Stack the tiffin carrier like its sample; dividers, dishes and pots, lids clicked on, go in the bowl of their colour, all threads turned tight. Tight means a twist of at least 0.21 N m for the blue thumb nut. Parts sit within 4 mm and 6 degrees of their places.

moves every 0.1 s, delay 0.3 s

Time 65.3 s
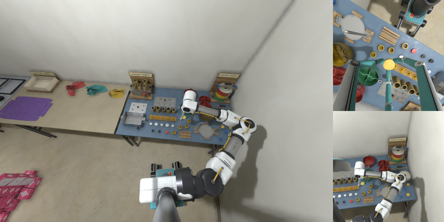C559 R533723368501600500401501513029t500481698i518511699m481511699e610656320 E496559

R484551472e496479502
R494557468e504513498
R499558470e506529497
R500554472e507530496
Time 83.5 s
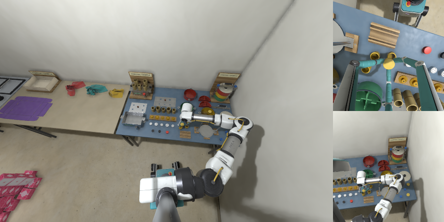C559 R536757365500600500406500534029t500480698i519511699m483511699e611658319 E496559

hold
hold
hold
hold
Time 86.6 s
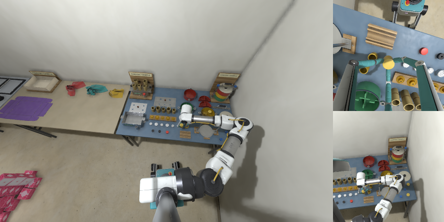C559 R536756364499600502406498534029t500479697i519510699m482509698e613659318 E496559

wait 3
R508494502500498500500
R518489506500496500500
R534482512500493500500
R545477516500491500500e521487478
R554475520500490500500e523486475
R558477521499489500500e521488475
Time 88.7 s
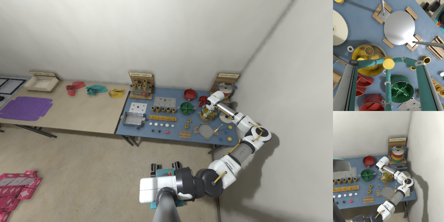C559 R601747390497600499400497491029t500479697i519510699m482509698e626655303 E496559

R517503506
R507501502
hold
R499498498500499499500i457477478m540476479
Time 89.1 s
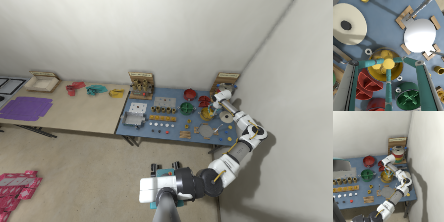C559 R616751395496600499402496481029t500479697i519510699m483510698e624657305 E496559

hold
hold
R498498499
hold
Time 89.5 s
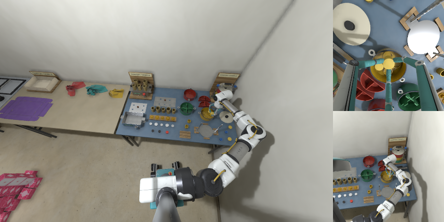C559 R617752395497600499402497480029t500479697i519510699m483510698e624658305 E496559

hold
hold
R499508499500501500500e496502505
R498518499e495506506
R498528499e494511506
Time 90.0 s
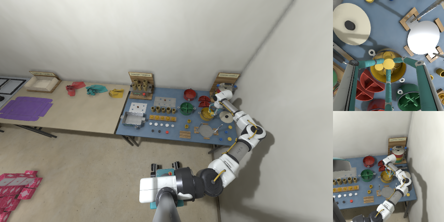C559 R617752395497600499402497480029t500479697i519511699m483510698e624657305 E496559

R498530499e493513508
R499524499501500500500
R499517498
R499511498
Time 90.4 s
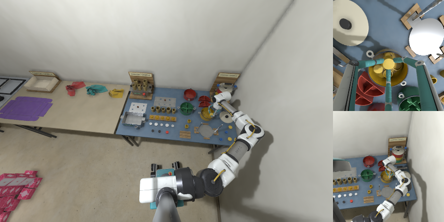C559 R617759395497600499402497480029t500479697i519511699m483510698e622659307 E496559

R499508498
R499504499
hold
hold
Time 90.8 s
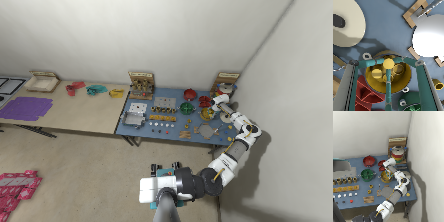C559 R617765395497600500402497480029t500479697i519511699m483510698e622662308 E496559

hold
Rt500516495i478487491m521488492
Rt500499500i500500501m500500501
Ri501500500m499500500
Rt500499500i501501500m499500499
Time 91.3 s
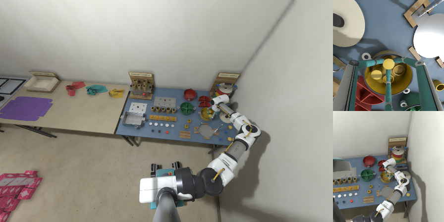C559 R617766396497600500402497480029t500479697i519511699m482510699e621662308 E496559

R499498499t500499500i502501499m500500499
Rt500498500m499501500
Rm499501500
Ri502500500
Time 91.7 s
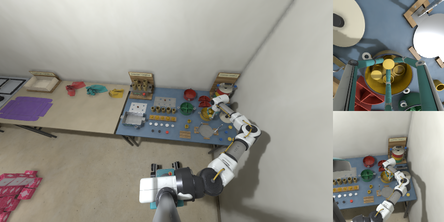C559 R617766396497600500402497480034t500476698i521512699m480511699e621662308 E496559

R498497499t500502500
R498495499i501500501
R498492499
R499489499i499500500
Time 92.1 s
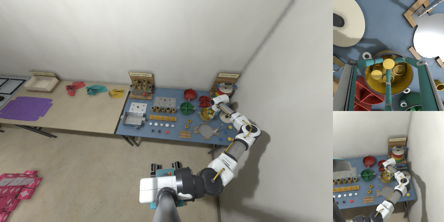C559 R617766396497600500402497480037t500475698i522512699m479512699e621662308 E496559

R499486499t500499500i501501500m498501500
R499485499t500497501m497502500
R499485499t500496501
R499487498t500497501
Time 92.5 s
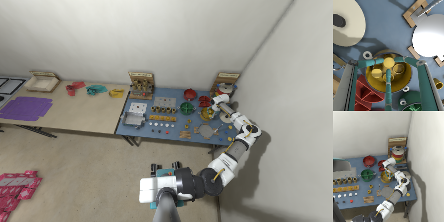C559 R617763396497600500402497480037t500477698i523513699m478512699e622661307 E496559

R499489498t500498501
R499493499
hold
R499498499
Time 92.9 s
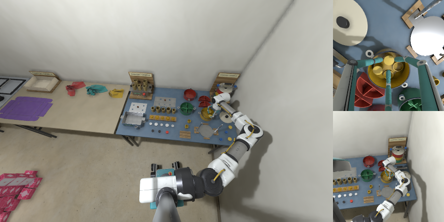C559 R617759396497600500402497480042t500472699i524513699m476514699e623660306 E496559

hold
hold
R502491493t500497500i503502500m497502500
R506483487
R512470478
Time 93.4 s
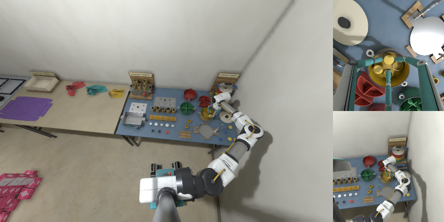C559 R617758396497600500402497480043t500472700i524513699m476514699e623659306 E496559

R516462471e520485470
R519456465
R521455461
R524459457499500499500
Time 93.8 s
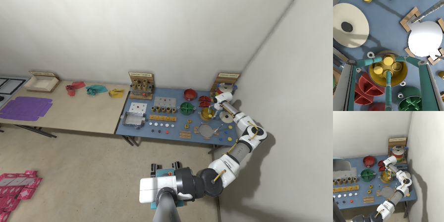C559 R619752391497600500402497480049t500469700i527515699m473515699e628656299 E496559

R527466453
R530476449
R532486446500500499500
R532498445
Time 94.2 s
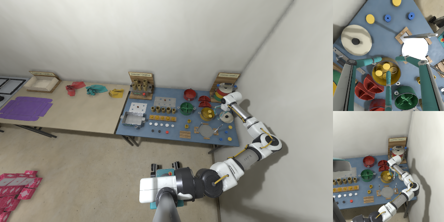C559 R627738379498600500402498480049t500469700i527515699m473516699e636653284 E496559

R531509446
R529521449
R526531454
R523540459499500499500
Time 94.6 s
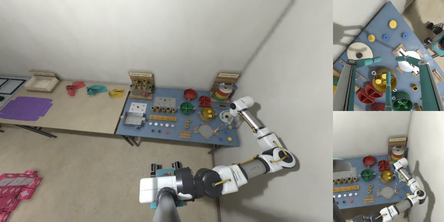C559 R638734361499600501402499480049t500469700i527515699m473516699e641656266 E496559

R521546463
R519547467500500499500
R517544470e500505484
R513535476e499504488
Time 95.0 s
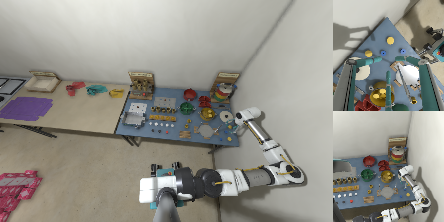C558 R648745346499600500402499480049t500469700i527515699m473516699e643658254 E496559

R509525482e500504494
R505513490
hold
hold
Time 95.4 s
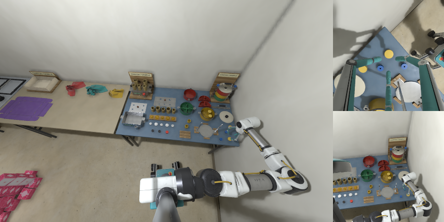C558 R653760336499600500402499480049t500469700i527515699m473516699e643659248 E496559

hold
hold
hold
hold
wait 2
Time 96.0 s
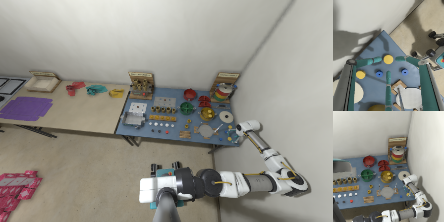C559 R655763335500600500402500480049t500469700i527515699m473516699e643659248 E496559

R499505499
R499511499
R499518499500500499500
R499521499
R499520499
R499516499
R499508499500500500500
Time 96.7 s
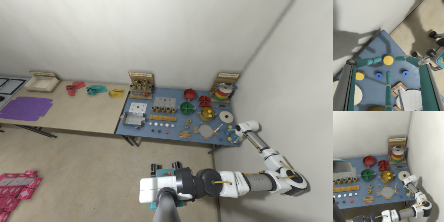C559 R655767335500600500402500480049t500469700i527515699m473516699e643659250 E496559

hold
R499500498
hold
hold
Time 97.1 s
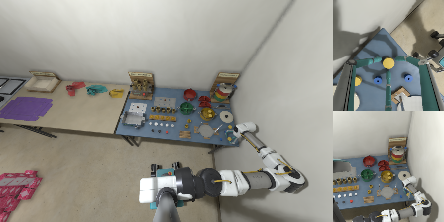C559 R655773335500600500402500480049t500469700i527515699m473516699e643659252 E496559

Rt500503500i498499500m502499500
Rt500505500i496498500m504498500
Rt500505500i496498500
Rt500505500i496498500m503498500
Rt500505500i496498500m503498500
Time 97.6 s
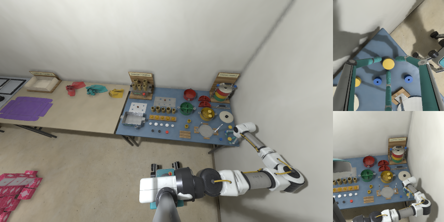C559 R655773335500600500402500480047t500471700i526515699m474515699e643659252 E496559

Rt500505500i496498500m503498500
Rt500505500i496497500m503498500
Rt500500499i500499500m503498501
Rt500507498i491494497m508495498
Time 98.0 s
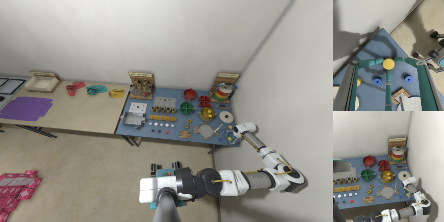C559 R655773335500600500402500480035t500478700i521512699m478512699e643659252 E496559

Rt500520493i475485490m524486491
Rt500531488i463479482m535480483
Rt500524492i469482487m529484488
R498497499m528484488
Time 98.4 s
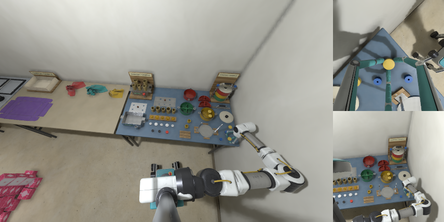C559 R655773335500600500402500480031t500480699i519511699m480511699e643659252 E496559

R498490498t500522493
R497481494
R493473481
R487469468e498502458
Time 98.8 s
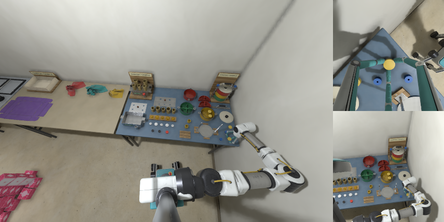C559 R654772335500600500402500480030t500481698i519512699m481511699e643659252 E496559

R476467460
R465468464
R452477481
R442487499t500525491i466478484m533482485
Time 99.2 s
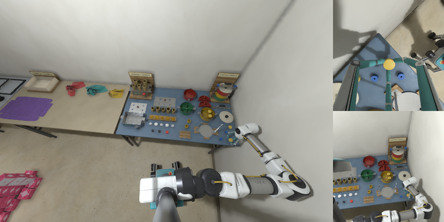C559 R651763327500600500402500480030t500481698i519512699m481511699e642659239 E496559

R436495513t500528489i462476481m537479482e502501519
R435498518t500521493i470481487m529484487e503503529
R435499519
R435499519
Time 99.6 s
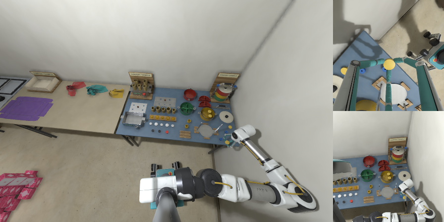C558 R633757324501600500402501480029t500481698i519512699m481511699e642659235 E496559

R435499520
R435499520
R435499519
R435499519
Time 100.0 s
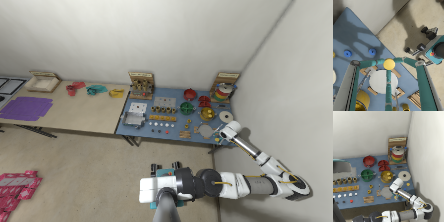C558 R611758330501600500402501480029t500481698i519512699m481512699e643659248 E496559

R435499519
R435498519
R435498519e484499558
R435498518e480496559
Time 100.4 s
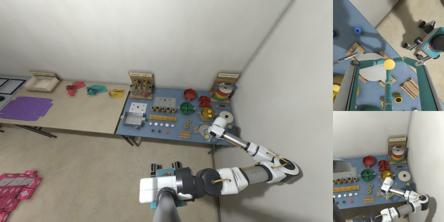C559 R590758337501600500402501480029t500481698i519512699m481511699e641659267 E496559

R435499519i469482486
R436499520
R440499524
R447498531
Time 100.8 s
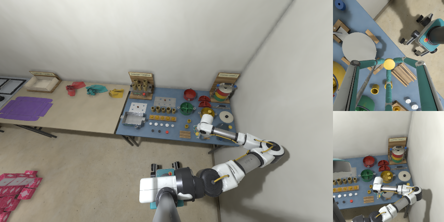C559 R568757344501600500402501480029t500481698i519512699m481511699e634658288 E496559

R467498541
R488499547
R503499543
R507499532e492498509
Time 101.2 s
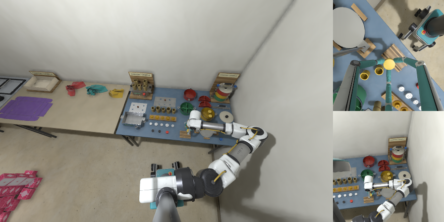C559 R550757354501600500402501480029t500481698i519512699m481511699e623658307 E496559

R505498517e497496504
hold
hold
hold
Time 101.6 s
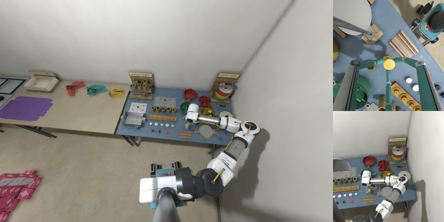C559 R551758366500600499402500480029t500481698i519512699m481511699e619658311 E496559

hold
R499499499
hold
hold
R500508499t500520494i468482486
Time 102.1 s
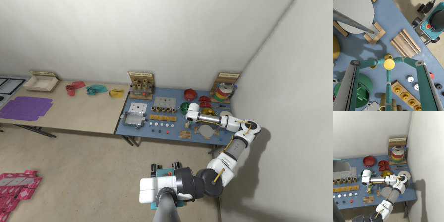C559 R551757367500600500402500480029t500481698i519512699m481511699e619656311 E496559

R501517499
R502524499
R501523500
R500517499
R499512499
R499510499
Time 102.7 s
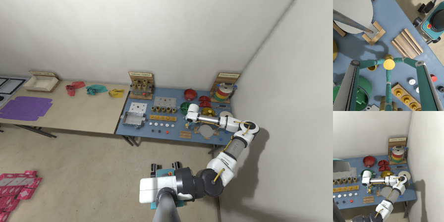C559 R552763367500600500402500480029t500481698i519512699m481511699e618659312 E496559

R499511499
R499513499t501523493i466481485m531483486
R500516498t501526491i462479482m535481484
Rt500532487i460477481m537479482
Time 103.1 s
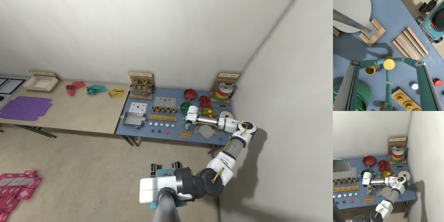C559 R552767367500600500402500480029t500481699i519511699m481511698e618661313 E496559

R500514498t500533486i458476479m538478481
Ri458476480
hold
hold
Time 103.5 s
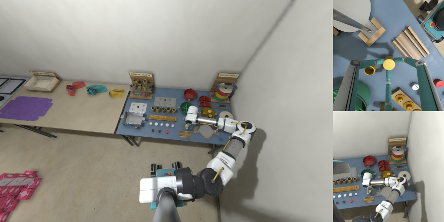C558 R552768369500600501402500480029t500481698i520511698m482511698e618662314 E496559

R500504498
R500494498
R500482498
R499471498e506486494
R499465498t500529490i462478482m535479484e506483494
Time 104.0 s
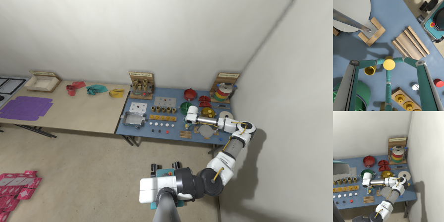C558 R553768368500600500402500480029t500481697i519511698m482511698e618662314 E496559

R499468498t500522493i470482488m527484489
R499480498
hold
hold
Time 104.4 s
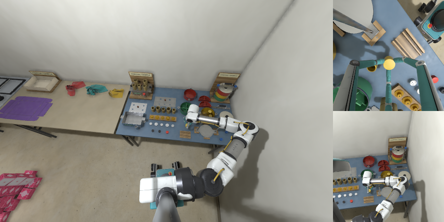C559 R552760367500600500402500480029t500481697i519512699m482511698e619658311 E496559

hold
hold
hold
hold
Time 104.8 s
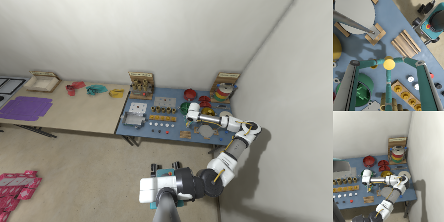C559 R552756367500600500402500480029t500481698i520511699m482511698e620657311 E496559

hold
R505494504500503500500
R512488510500507500500
R523480519501514500500
R532475525501519500500
R540473531500523500500
R544475535500525500500
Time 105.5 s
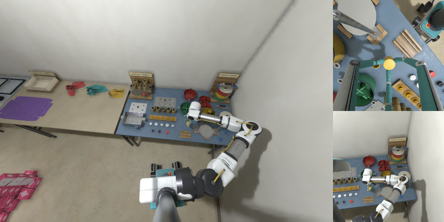C559 R556753370500600500401500487029t500481698i520511699m482511698e621655310 E496559

R546480537500527500500e502493497
R547487538500528500500e498495502
R548493538501529500500e496498505
R548498539501529500500e493502508
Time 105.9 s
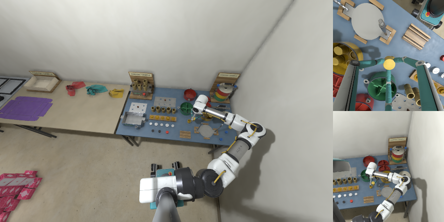C559 R570745382500600500401500516029t500481698i520511699m482511698e622653308 E496559

R548505539501528500500e489505513
R548509538500528500500e485507516
R545513535500526500500e482509519
R541515532500524500500t500525491i465480484m532481485
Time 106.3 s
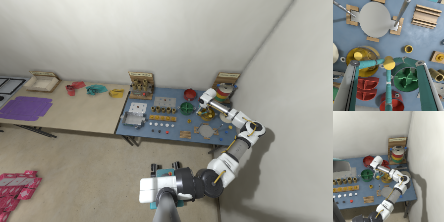C559 R587744395499600500412499548029t500481698i520511699m482511698e620653310 E496559

R532513525501519500500t500529490i461478482m536478483
R522510517501514499500t500522493i469482487m528483488
R512504509501508499500
hold
